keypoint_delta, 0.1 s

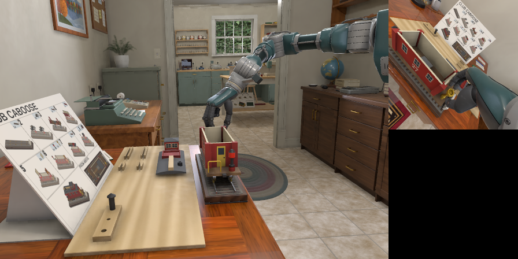R 78 227 984, -6 100 -2, -93 -6 -37, 31, tips 15 24 125, 24 70 125, 6 69 126, -10 41 63, -22 40 56. Base. Camera 358, -1 23 97, 100 3 0

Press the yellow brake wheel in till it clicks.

R500474497519500516481499496t500487500i500513500m500514500r500500502l500500502 B500500500
